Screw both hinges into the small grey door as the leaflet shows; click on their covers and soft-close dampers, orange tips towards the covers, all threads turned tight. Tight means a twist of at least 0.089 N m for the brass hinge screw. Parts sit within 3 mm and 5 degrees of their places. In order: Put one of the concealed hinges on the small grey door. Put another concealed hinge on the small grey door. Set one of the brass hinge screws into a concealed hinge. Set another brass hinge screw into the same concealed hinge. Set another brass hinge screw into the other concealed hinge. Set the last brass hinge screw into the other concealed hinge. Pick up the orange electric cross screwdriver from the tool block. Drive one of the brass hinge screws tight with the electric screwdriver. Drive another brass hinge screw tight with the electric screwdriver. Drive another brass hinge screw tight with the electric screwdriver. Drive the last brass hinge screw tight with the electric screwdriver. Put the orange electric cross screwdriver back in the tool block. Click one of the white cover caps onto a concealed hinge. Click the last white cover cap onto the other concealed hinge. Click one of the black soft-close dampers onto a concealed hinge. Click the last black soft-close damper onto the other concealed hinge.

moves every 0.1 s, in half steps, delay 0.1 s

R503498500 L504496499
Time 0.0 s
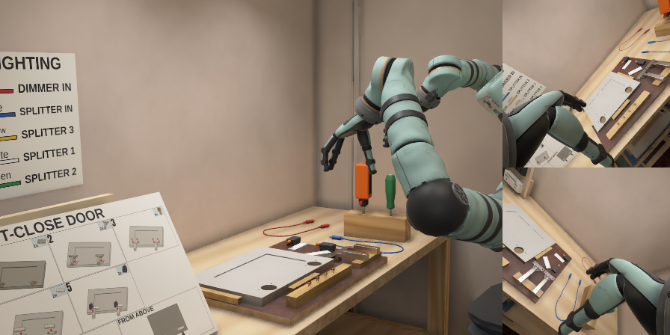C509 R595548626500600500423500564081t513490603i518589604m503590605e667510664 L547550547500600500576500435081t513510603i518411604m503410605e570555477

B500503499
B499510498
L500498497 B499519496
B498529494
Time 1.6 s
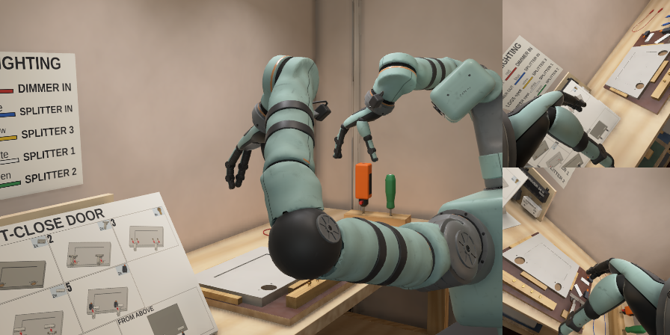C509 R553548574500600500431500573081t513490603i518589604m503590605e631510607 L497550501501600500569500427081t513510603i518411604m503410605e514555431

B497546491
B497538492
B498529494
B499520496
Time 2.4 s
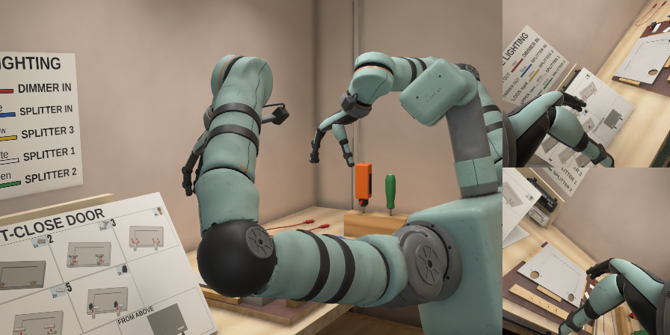C509 R541548561500600500434500575081t513490603i518589604m503590605e617510588 L482550489500600500566500425081t513510603i518411604m503410605e493555417

hold
hold
hold
hold
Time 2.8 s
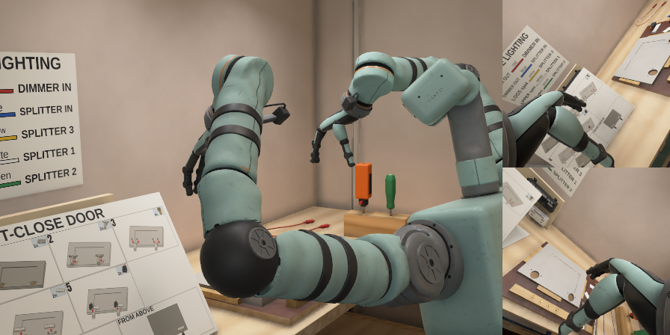C509 R540548560500600500434500575081t513490603i518589604m503590605e616510588 L481550489501600500566500425081t513510603i518411604m503410605e493555417

hold
hold
hold
hold
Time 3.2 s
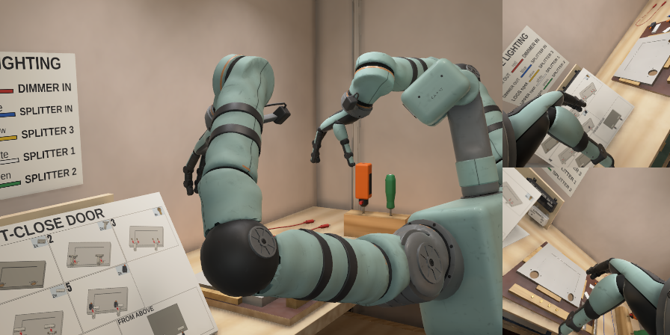C509 R540548561500600500434500575081t513490603i518589604m503590605e617510588 L481550489501600500566500425081t513510603i518411604m503410605e493555417

R502500496497500500500
R503506490490498497500
R506510484483498497500e497506507
R507514478478498496500e499506508
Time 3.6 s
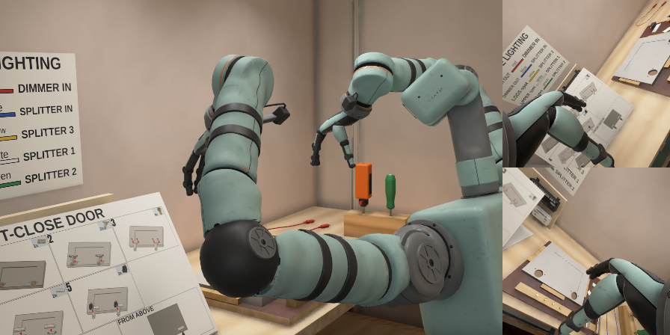C509 R540549559502600495433505574081t513490603i518589604m503590605e616510588 L481550489501600500566500425081t513510603i518411604m503410605e493555417

R507516471472498495500e496512512
R506516464464498494500e496516515
R509516457455498492500e495518518
R509512450450500491500e495520521
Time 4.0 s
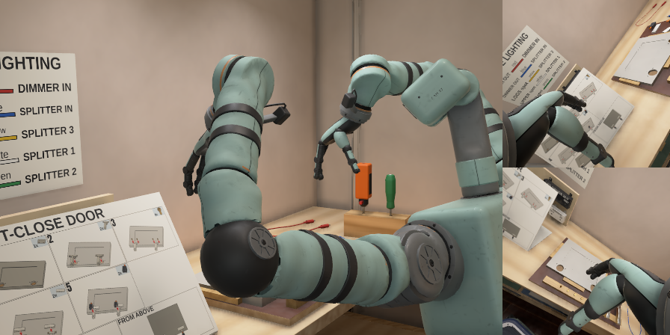C509 R542554550507594467433529568081t513490603i518589604m503590605e616513591 L481550489501600500566500425081t513510603i518411604m503410605e493555417

R510504442442502490500e493522522
R510494437436506489500e494526523
R509482435429508486500e497530527
R507468437421512485500e494532526
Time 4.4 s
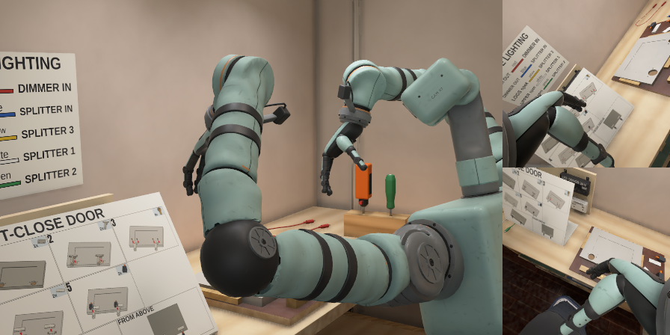C509 R543553537512573433438558553081t513490603i518589604m503590605e615516595 L481550489501600500566500425081t513510603i518411604m503410605e493555417

R501450443417518482500e498534528
R496432452412524479500e496538529
R486416466406528473500e496540529
R476406487402532468500e499542530
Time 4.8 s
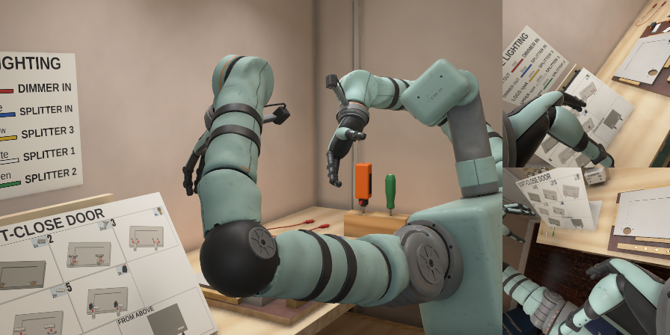C509 R541537523503508400457590506081t513490603i518589604m503590605e614525602 L481550489501600500566500425081t513510603i518411604m503410605e493555417

R466402514400536462500e502544530
R454402542399538456500e502548530
R442410570397540450500e502552530
R434430597397540443500e505550528
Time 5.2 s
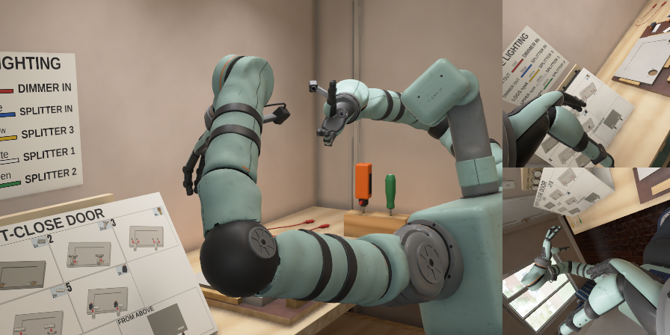C509 R529514531467443424480582447081t513490603i518589604m503590605e615534608 L481550489501600500566500425081t513510603i518411604m503410605e493556417

R430456620396540436500e510550528
R429486633396538431500e508554526
R434520639397534426500e507552524
R441554639399530422500e510552522
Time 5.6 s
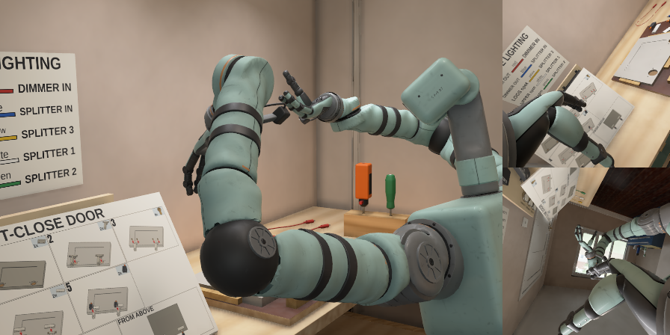C509 R514510557426435482489538408081t513490603i518589604m503590605e617541611 L481550489501600500566500425081t513510603i518411604m503410605e493555416

R451582636401528421500e514548520
R466608633407530416500
R486630630418534411500e519548516
R511636617435534414500e516554516
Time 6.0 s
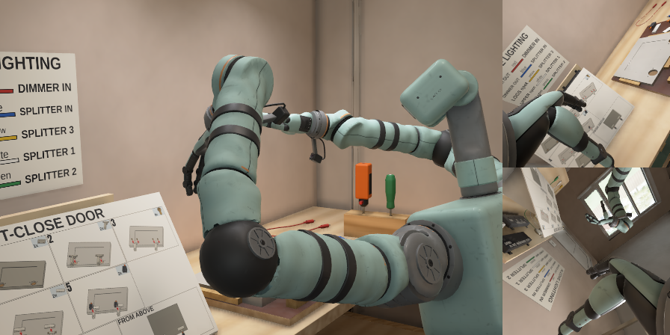C509 R503532589405497530471478407081t513490603i518589604m503590605e621550615 L481550489501600500566500425081t513510603i518411604m503410605e493556417

R536636600447528417500e518542512
R553622580458522422500e519532509
R567606561467514428500e519526506
R578592545471506435500e521522505
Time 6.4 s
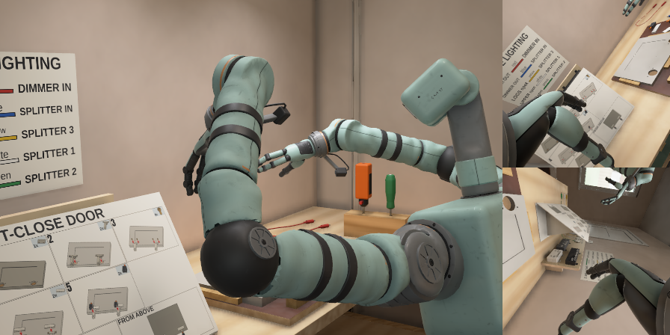C509 R512563609430562535439474425081t513490603i518589604m503590605e625560618 L481550489501600500566500425081t513510603i518411604m503410605e493556417

R586578532475502440500e518518505
R588564521475498444500e515518504
R585550516477494450500e511518502
R580540513482490457500e513516501
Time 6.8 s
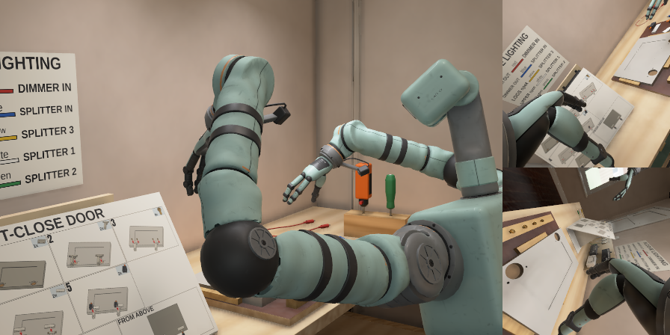C509 R531581615464591520431488429081t513490603i518589604m503590605e630564619 L481550489501600500566500425081t513510603i518411604m503410605e493556417

R576530510485488464500e508512501
R570522510485488469500e508514501
R562516508489488474500e506510501
R553512507491490480500e506508501
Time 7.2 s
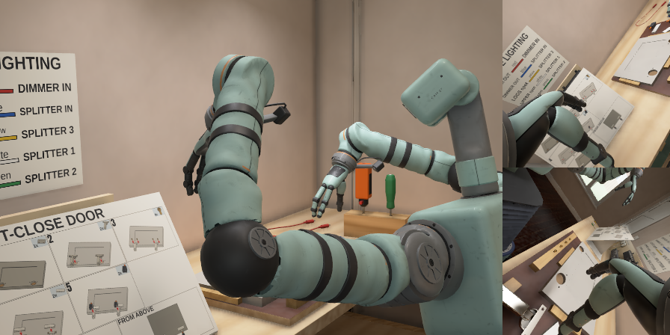C509 R550589617489599506436497423081t513490603i518589604m503590605e635568620 L481550489501600500566500425081t513510603i518411604m503410605e493556417

R543508506493490483500e504508499
R535506505495492486500e500506500
R527502503496494491500e500504500
R517500503498496494500e497504500
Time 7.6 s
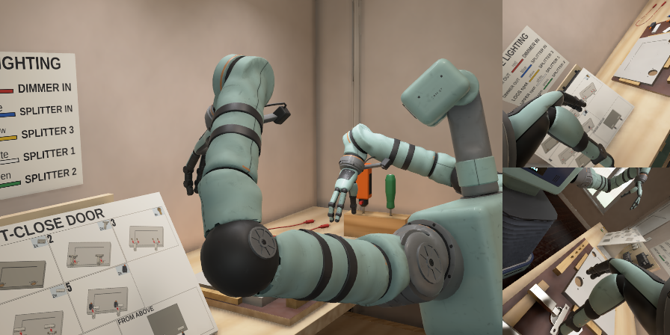C509 R558591618498600501441500420081t513490603i518589604m503590605e636569620 L481550489501600500566500425081t513510603i518411604m503410605e493556417

R508500501
R504498499
hold
hold
hold
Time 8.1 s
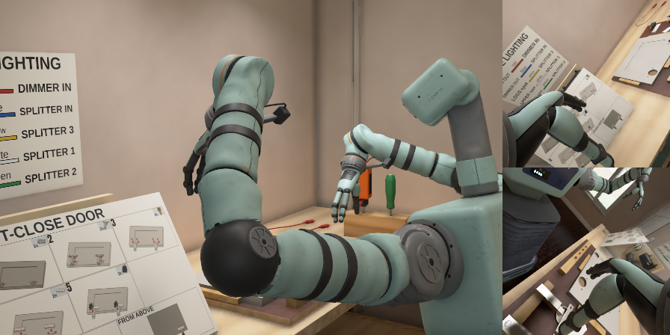C509 R559591619500600501441500419081t513490603i518589604m503590605e636569620 L481550489501600500566500425081t513510603i518411604m503410605e493555417

hold
hold
R503496498
R505494497
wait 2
R502498499
R502500499t500502501i500498501m500498500 Lt500498501i500502501m500502500
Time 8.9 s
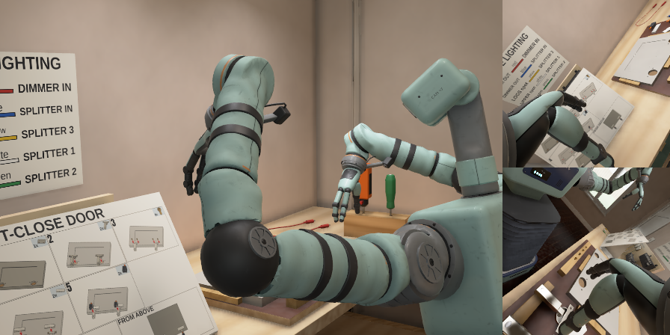C509 R559591618500600501441501419081t513490603i518589604m503590605e637569620 L481550489501600500566500425081t513510603i518411604m503410605e493555417

R502510499t500507501i500493501m500492500 L503502505507508503500t500493501i500507501m500508500
R502524499t500511501i500489501m500488500 L503510515515518504500t500489501i500511501m500512500
R502538499t500512500i500488500m500488500 L502520523522528507500t500488500i500512500m500512500
R503546500t500512500i500489500m500488500 L502526530529536507500t500488500i500511500m500512500
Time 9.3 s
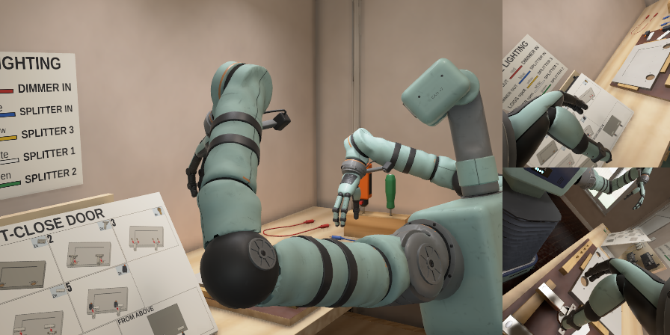C509 R559596619500600501441500419066t513500605i518578605m503579605e637572620 L481553493498599510556509418065t513500605i518422605m504422605e493561415

R502544499498498501500t500512500i500489500m500488500 L503534539537546511500t500488500i500511500m500512500
R502538499t500514500i500488500m500488500 L503542547544554513500t500486500i500512500m500512500
R502528499500500500500t500504500i500495500m500495500 L500552552547558511500t500487500i500511500m500512500
R502520499t500509499i500496499m500498499 L499562554547558511500t500489500i500511500m500511500e491654553
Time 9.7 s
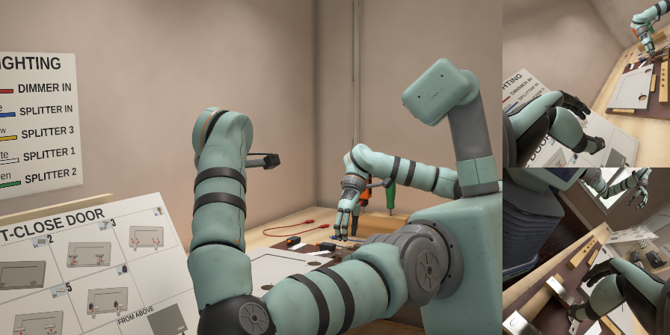C509 R559605619499600500442500419040t513513605i518566605m504566605e638577620 L481560502499593536526535410040t513487605i518435606m504434605e492577414

Rt500499500i500498500m500498500 L500570556542552512500t500494499i500505499m500503499
R503500500t500503500i500496500m500495500 L501572558536544509500t500501500i500502500m500501500
R504498499t500502500 L504568548525530507500t500500499i500501500m500501500
Rt501512498i500493499m500497499 L505564535515518504500t501488497i500509498m500506499
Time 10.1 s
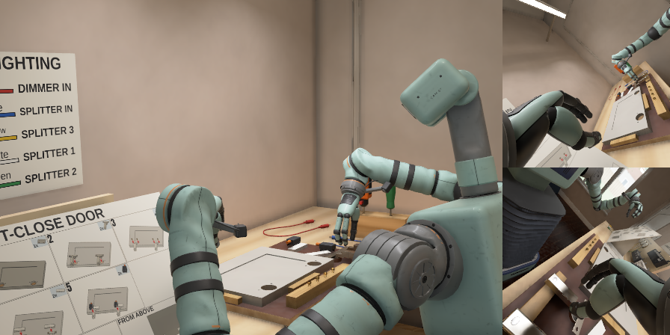C509 R559607619500600500442500419033t513516604i518562605m504562605e638578620 L481578516511578561489562422027t513481604i518442605m504441605e493613430

Rt500501500i500499500m500499500 L503554525507508503500t500499500i500502500m500501500
Rt500505499i500496499m500497499 L503544518t500497500i500503500m500502500
Rt499496501i500502501m500500501 L502534513500500500500t501488497i499508498m500505499e515528519
L501524509t500502501i500498500m500500501e511522516
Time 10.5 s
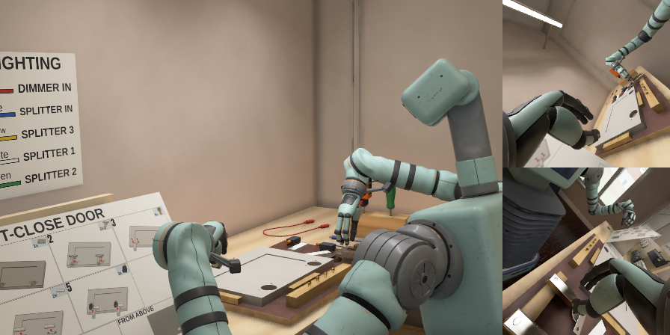C509 R559607619500600500442500419025t513521604i518558605m504560604e639578620 L482588521512576563485565425018t513476604i518446605m504444605e497621434

L501510504m500498501
Ri500501500 L503500500m500497501
R502496499
hold
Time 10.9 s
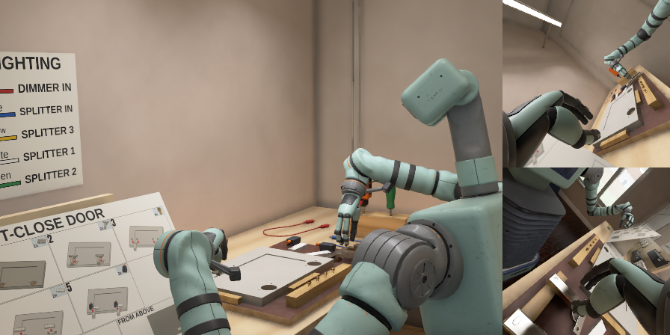C509 R559607619500600500442500419030t513518605i518561606m504561606e639578620 L482590522512576563485565425021t513477604i518444605m504443606e499624436

hold
hold
hold
L502494496
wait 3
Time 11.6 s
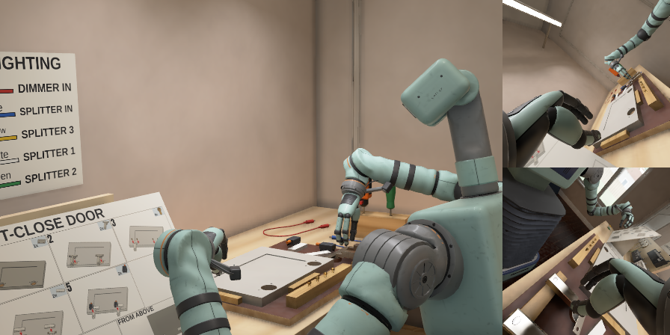C509 R559607619500600500442500419030t513518605i518561606m504561606e638578620 L482590522512576563485564425021t513478604i518444605m504443606e499624436

R503512498
R502528496
R502530496500502500500
R503528498
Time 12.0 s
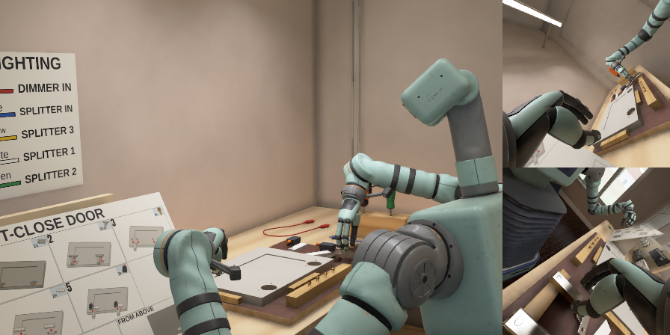C509 R559611618500600500441500419030t513518605i518561606m504561606e639580619 L482590522512576563485564425021t513478604i518444605m504443606e499624436

R502522499
R502514499
R502506499
hold
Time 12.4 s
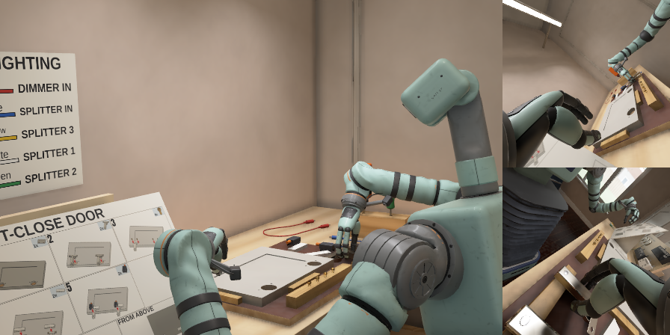C509 R559616618500600500441500419030t513518605i518561606m504561606e640584619 L482590522512576563485564425021t513478604i518444605m504443606e499624436

hold
Rt500503500i500496500m500497500
Rt500506500i500494500m500494500
Ri500494500
Rt500505500i500494500m500494500
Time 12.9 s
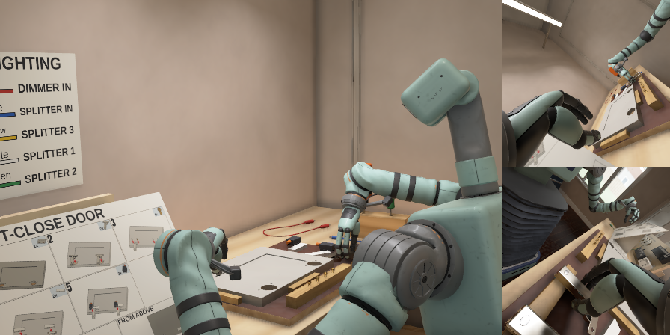C509 R559616618500600500441500419023t513522605i518557606m504557606e639584619 L482590522512576563485564425021t513478604i518444605m504443606e499624436

Rt500504500i500494500m500494500
Rt500504500i500494500m500494500
Rt500501499i500498499m500499499
Rt501508498i500495498m500498499
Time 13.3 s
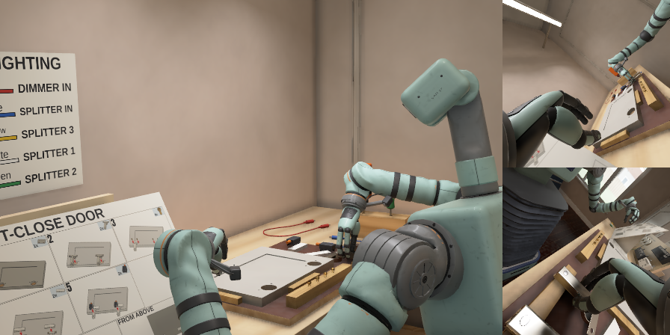C509 R559616618500600500441500419015t513524605i518551606m504552606e639584619 L482590522512576563485565425021t513478604i518444605m504443606e499624436

Rt501515496i500492497m500497498
Rt502518494i499490496m500495497
hold
Ri499488496m500493497
hold
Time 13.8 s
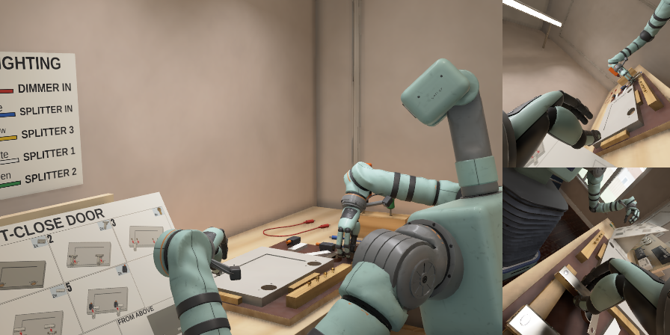C509 R559616618500600500441500419013t513526604i517552605m503552605e640584619 L482590522512576563485565425021t513478604i518444605m504443606e499624436

Rt501516495
hold
R502494499
R502480499
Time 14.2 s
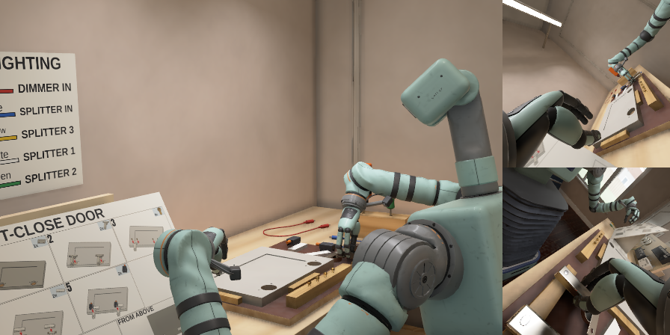C509 R559616618500600500441500419013t513526604i518551605m503551605e640584619 L482590522512576563485564425021t513478604i518444605m504443606e499624436

R500462497m501495498
R496444488
R486436476
R463452448499500498500
